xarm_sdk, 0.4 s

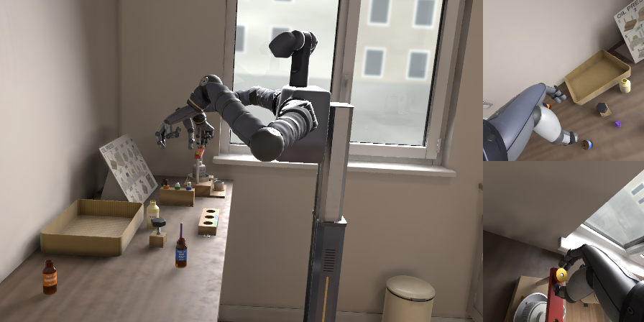R 437 -538 217, 0 0 -100, -38 -93 0, 35, tips 15 21 124, 24 71 125, 6 72 125, -10 41 64, -21 40 59. L 469 291 375, 0 0 -100, -100 0 0, 73, tips 15 -3 125, 24 -91 126, 7 -91 125, -10 -40 66, -22 -39 60. Base. Camera 298 1838 682, -3 -98 -22, -100 1 6
right.set_servo_cartesian([437.4, -538.4, 217.1, -179.9, 0.3, -22.0])
right.set_gripper_position(314)
right.move_thumb(14.6, 21.3, 123.8)
right.move_index(23.7, 71.3, 125.1)
right.move_middle(6.2, 72.1, 125.2)
right.move_ring(-9.7, 40.5, 64.2)
right.move_little(-21.4, 39.7, 58.9)
left.set_servo_cartesian([468.8, 290.8, 374.6, 179.7, -0.2, -89.9])
left.set_gripper_position(645)
left.move_thumb(15.0, -2.8, 124.7)
left.move_index(24.0, -90.6, 125.6)
left.move_middle(6.6, -90.7, 125.3)
left.move_ring(-9.8, -40.1, 66.0)
left.move_little(-21.5, -38.8, 59.5)
base.move(0.0, 0.0, 0.0)

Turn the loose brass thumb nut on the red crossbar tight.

right.set_servo_cartesian([437.1, -539.6, 217.4, -179.9, 0.4, 28.9])
right.set_gripper_position(313)
right.move_thumb(14.8, 21.0, 123.8)
right.move_index(23.7, 71.2, 125.1)
right.move_middle(5.7, 71.7, 125.1)
right.move_ring(-9.7, 40.6, 65.5)
right.move_little(-21.3, 39.7, 59.0)
left.set_servo_cartesian([468.5, 290.7, 374.4, 179.7, -0.1, -89.9])
left.set_gripper_position(650)
left.move_thumb(15.1, -2.2, 124.7)
left.move_index(24.0, -90.8, 125.6)
left.move_middle(6.6, -90.8, 125.3)
left.move_ring(-9.9, -40.1, 65.7)
left.move_little(-21.3, -38.7, 59.5)
base.move(-0.1, 0.0, 0.0)
